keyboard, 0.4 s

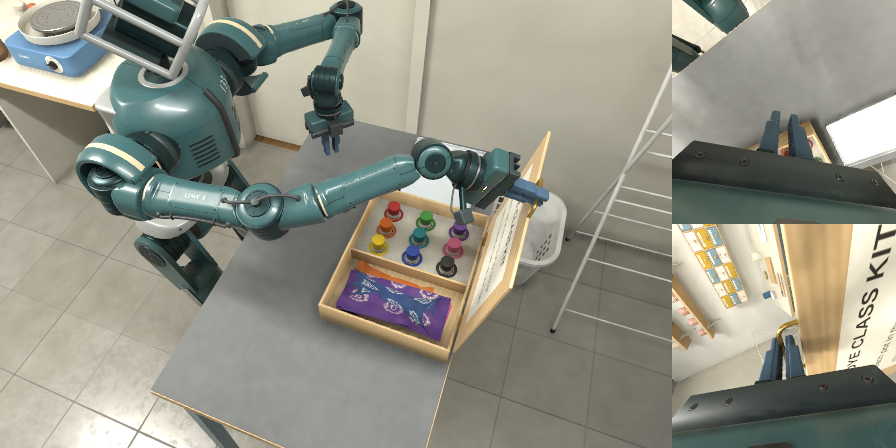R 324 697 582, 92 36 -14, -34 93 14, 6. L -55 911 943, -1 100 0, 91 1 42, 13. Base. Camera 1091, -4 79 61, 100 5 0

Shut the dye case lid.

R> a2 w1
